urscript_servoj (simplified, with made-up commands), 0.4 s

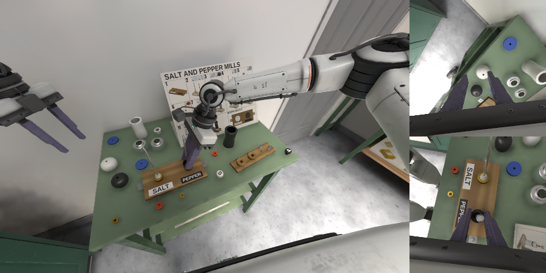R joints 103 27 -112 98 -64 56 -42, 429 -11 53, -11 37 -92, 98 22 -4, 30. L joints 114 49 -116 73 -63 89 -101, 518 337 142, -9 -15 -98, 86 -52 0, 48. Torso joints 358. Base. Camera 149 -17 468, 68 -14 -72, -21 -98 0
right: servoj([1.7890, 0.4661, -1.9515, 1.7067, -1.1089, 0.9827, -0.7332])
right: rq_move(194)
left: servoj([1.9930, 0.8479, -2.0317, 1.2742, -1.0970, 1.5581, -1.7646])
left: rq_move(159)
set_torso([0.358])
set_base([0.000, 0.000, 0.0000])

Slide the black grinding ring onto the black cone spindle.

right: servoj([1.7835, 0.4699, -1.9546, 1.7110, -1.1164, 0.9735, -0.7336])
right: rq_move(144)
set_base([0.000, 0.000, 0.0001])
